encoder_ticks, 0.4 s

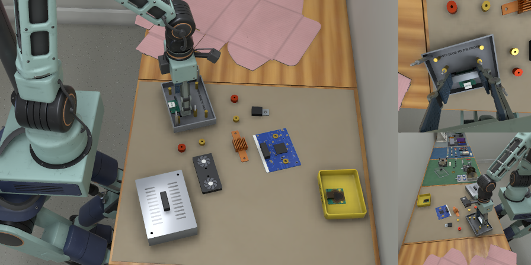R joints -83 12 -56 133 14 42 -1, 311 170 39, 0 0 -100, 31 -95 0, 60. Torso joints 238. Base. Camera 417 -712 1176, -4 56 -82, 100 6 -1
1102,2180,1414,3560,2212,2522,2036,60,238,0,0,2048

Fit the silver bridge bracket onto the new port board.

1108,2185,1418,3561,2219,2518,2029,76,238,0,0,2048
